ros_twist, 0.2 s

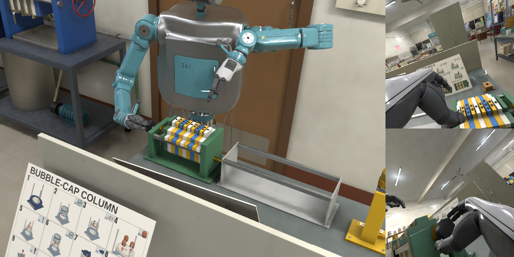R 485 -92 103, 26 97 0, 84 -22 50, 60, tips 15 9 125, 21 84 126, 4 85 126. L 505 154 289, 17 -37 -91, -98 -4 -17, 42, tips 15 -8 124, 15 -85 126, 6 -43 74. Base. Camera 1773 429 961, -82 -22 -53, -27 96 2

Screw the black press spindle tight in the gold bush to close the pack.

right_twist: {linear: {x: 0.000, y: 0.000, z: 0.000}, angular: {x: 0.00, y: 0.00, z: 0.00}}
right_gripper: {position: 0.046}
right_thumb: {thumb_x: 0.001, thumb_y: 0.044, thumb_z: 0.000}
right_index: {index_x: 0.000, index_y: -0.054, index_z: 0.000}
right_middle: {middle_x: 0.000, middle_y: -0.056, middle_z: 0.000}
left_twist: {linear: {x: 0.000, y: 0.000, z: 0.000}, angular: {x: 0.00, y: 0.00, z: 0.00}}
left_gripper: {position: 0.042}
left_thumb: {thumb_x: 0.000, thumb_y: 0.000, thumb_z: 0.000}
left_index: {index_x: 0.000, index_y: 0.000, index_z: 0.000}
left_middle: {middle_x: 0.000, middle_y: 0.000, middle_z: 0.000}
cmd_vel: {linear: {x: 0.000, y: 0.000}, angular: {z: 0.00}}
